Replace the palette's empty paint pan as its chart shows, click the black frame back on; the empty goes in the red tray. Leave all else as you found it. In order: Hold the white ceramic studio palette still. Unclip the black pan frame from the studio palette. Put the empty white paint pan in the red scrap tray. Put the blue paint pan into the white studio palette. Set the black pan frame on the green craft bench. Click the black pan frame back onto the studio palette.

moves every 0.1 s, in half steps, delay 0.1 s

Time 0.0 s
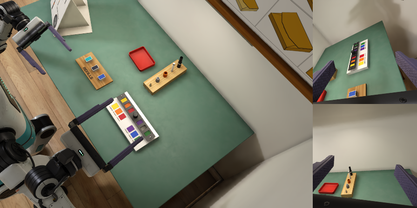C564 R494675322570517569564528428128e457733248 L421722398570531436429535439128e330762445

hold
R500494500 L500494500
R500480500e500480500 L500480500e502482502
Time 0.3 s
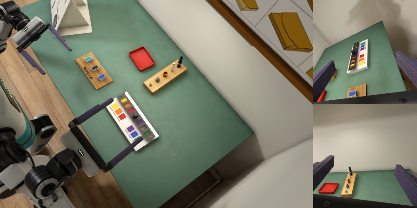C564 R494675322570517569564528428128e457733248 L421722398570531436429535439128e330762445

R500464500e500464500 L500464500e500464500
R500456500e500456500 L500456500e500456500
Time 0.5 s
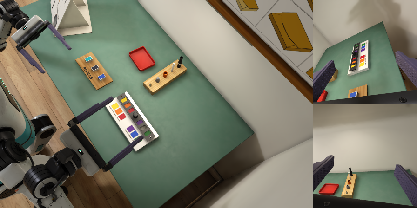C564 R494672322570517569564528428128e457731248 L421718398570531436429535439128e331761446

R500456500e500454498 L500456500e502456502
R500460500e500460500 L500462500e498460500
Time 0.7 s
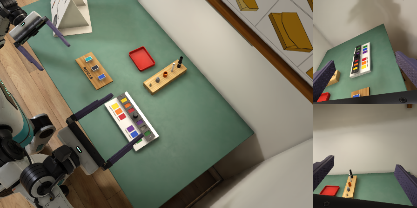C564 R494667322570517569564528428128e457726248 L421713398570531436429535439128e331756446

R500474500e498476506 L500474500e494470494
hold
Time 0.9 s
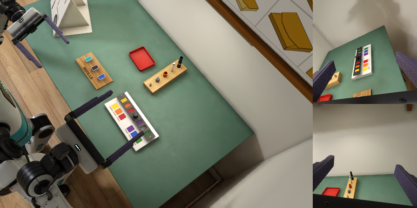C564 R494663322570517569564528428128e457721247 L421709398570531436429535439128e331751446

hold
R500500500
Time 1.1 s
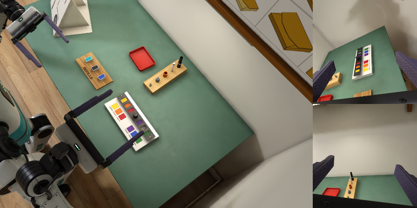C564 R494662322570517569564528428128e457720248 L421709398570531436429535439128e330749445

hold
hold
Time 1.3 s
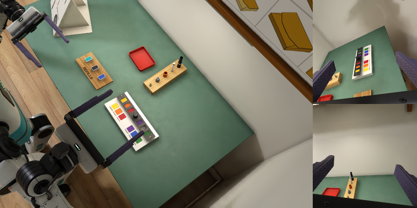C564 R494662322570517569564528428128e457720248 L421709398570531436429535439128e330750445

B500500497
B500500485
B500500467
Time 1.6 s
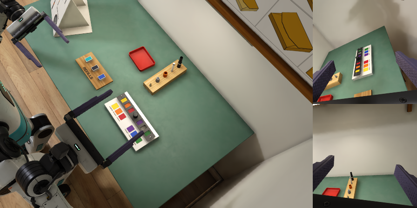C564 R494662321571517569564528428128e456720248 L421709398570531436429535439128e331750445

R500500496 L500500498 B500500451
B500500443
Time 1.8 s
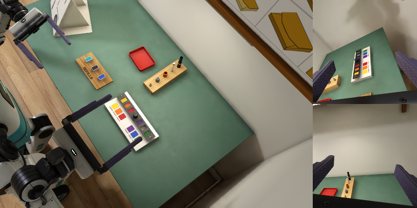C564 R493662315574517566560528425128e452720243 L424709395567531432426535442128e336750447

L502500498 B500500444
B500500454
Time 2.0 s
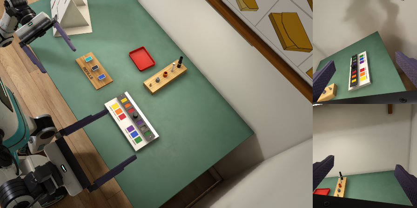C564 R490662303579517559554528420128e444721235 L428709389561531427421535449128e345750448

B500500469
R500500502 L498500502
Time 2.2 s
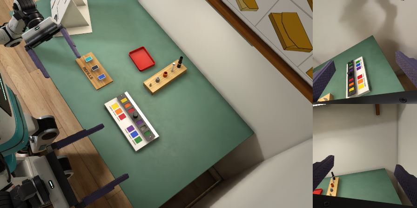C564 R487662293583517553547528417128e436721229 L432709383555531422418535455128e354750449

R501500504
L499500502
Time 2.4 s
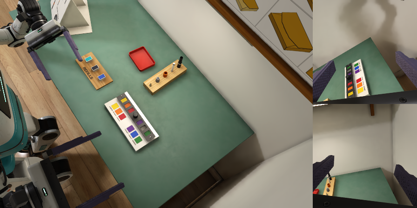C564 R486662290585517551545528415128e433721227 L433709381553531421416535457128e357750449

hold
hold
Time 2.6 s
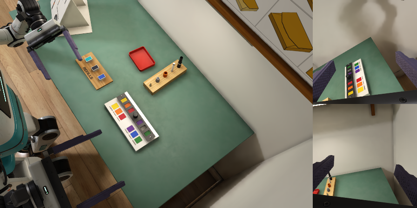C564 R486662291584517551546528416128e433720227 L433709382554531421417535457128e356750449

R508520515496494501460 L508510498501500504460
R514544532493488504460 L516520498501498506460
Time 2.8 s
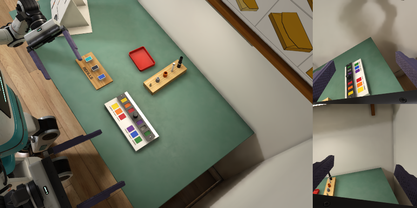C564 R486662291584517551546528416128e433720227 L433709382554531421417535457128e356750449

R522566546491484504460 L526532498502498510460
R525578558489480505500 L534540498503496514500
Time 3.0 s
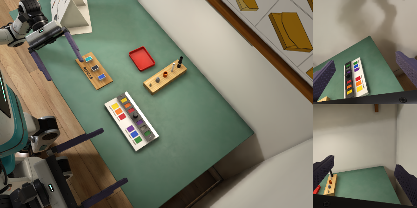C564 R488667294582519554549527417128e433723229 L435711382553533422416533457128e356750449

R524582562487480505460 L540544496504496516500
R523582560487482505460 L544546493504496516460
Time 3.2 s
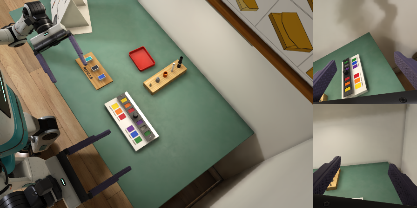C564 R492678302576524560556523420079e431731232 L440717381552537423415528456101e360749448

R520584563486484503473 L544546493503496514460
R520584563486486503500 L544546493503494514460
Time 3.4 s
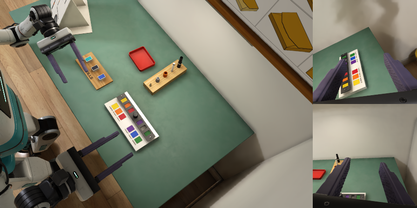C564 R494684307572528563560521422051e430732232 L443721380551540424414525456071e361749448

R518582562486488503500 L546544493501494514464
R516582562487490505500 L546544493501494514500
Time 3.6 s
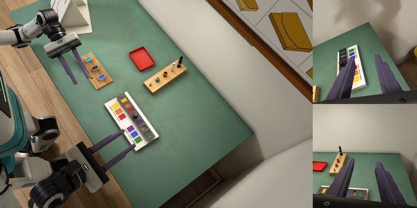C564 R496694314568532565564518425044e429734233 L448726379550544425413521454031e364749447

R514582563486492503500e508504508 L546542493503496512500
R514580563486494503500e517506516 L546542493503496512500
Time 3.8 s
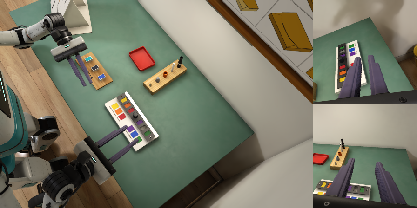C564 R498703321565537566566515427044e429735233 L453731378549547426413516453015e367749445

R512582563486498503500e520508524 L547542490503494512500
R510582564486500503500e522514531 L547542490503494512500
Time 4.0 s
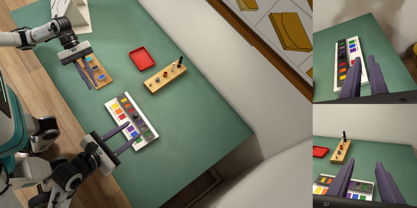C564 R500714330563542565568511427044e432736236 L460736377547551428413512452015e372749443

R508580564488500503500e523526544 L545542491503494512500
R505580563488502503500e522534554 L545542491501494510500
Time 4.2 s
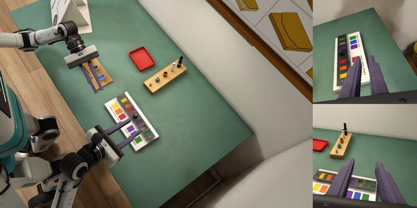C564 R500721335562545564568509427044e433737238 L464740376546553429414509451015e374749442

R503580561488506503500e518538562 L545542491501496510500
R501580562488508503500e511540567 L543544491502496510500
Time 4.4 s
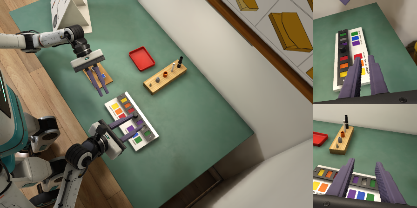C564 R501730342562549561567506426044e436741244 L469745375545555430414506449015e377749439

R501582560488508503500e504540571 L537542491502496508500
R500580556488510503500e498538566 L531540492500496506500
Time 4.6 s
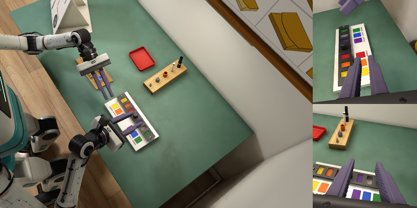C564 R501739349563552557565504424044e437745252 L473750374544557431415503448015e381748437

R498566542492508502500e492530549 L522532497501496504500
R498548523496504501500 L510520499
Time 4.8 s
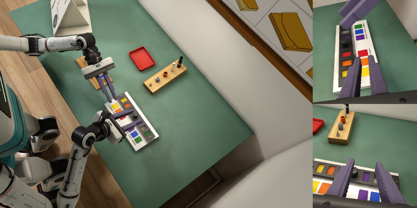C564 R501748355565556552562501422044e437750259 L477754373543559431415500447015e383748435

R496526509499502502500 L502510500
R499510502
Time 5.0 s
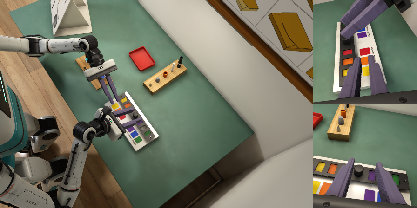C564 R501754358565557550561500421044e436752262 L478756373543559432416500446015e383749434

hold
L500500500
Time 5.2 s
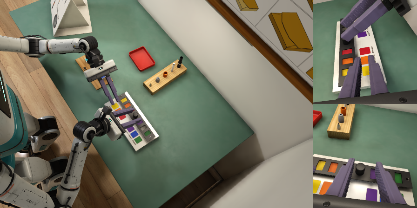C564 R501755359565557549560500420044e436752263 L478757373543559432416500446015e383749434

R500500502 L500502498
R506508509 L499516494500498500500
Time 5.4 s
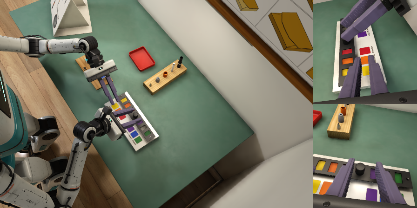C564 R501755359565557550560500420044e436752263 L478757373544559432416500446015e383749434

R513518517 L495530489
R512524515 L496532491500498500500
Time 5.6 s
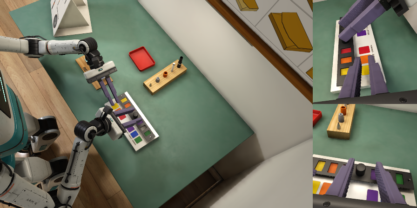C564 R502756360565558550560500420044e436752263 L478760372544559433416500445015e382749434

R506524509500500498500 L499526496e489514488
R503520503 L500522498
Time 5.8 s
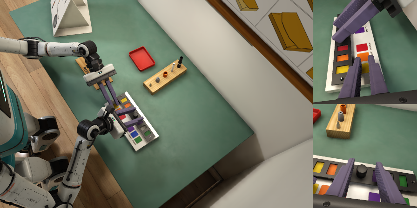C564 R503759361565557549560500420044e436753265 L478763371544559433416500445015e380751433

R502518500 L500516500
L500516500500500502500
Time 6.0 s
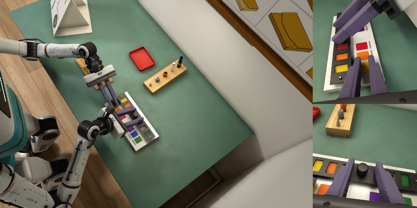C564 R504761362566557550560500420044e435754265 L478764371545558432417501445015e379752432

hold
hold
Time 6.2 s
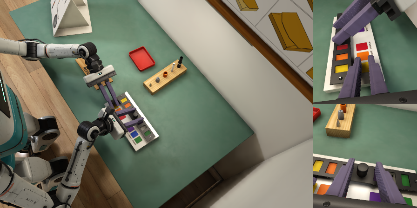C564 R504761362566556550561500420044e434754264 L478764371545558432417500445015e379752432

R500510500497500503460
R500510500497500503460
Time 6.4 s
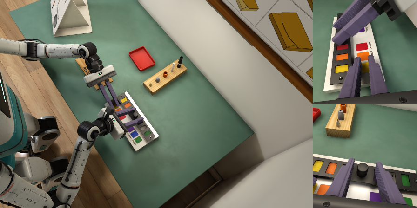C564 R503761362566556550560500420044e434754264 L478764371545558432417500445015e379752432

R500510498499500502460
hold
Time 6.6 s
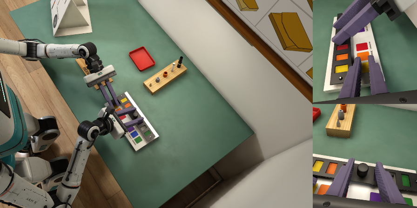C564 R503761362566556550561500420044e434754264 L478764371545558432417500445015e379752432

R500510500496500501460
R500510498496502501490
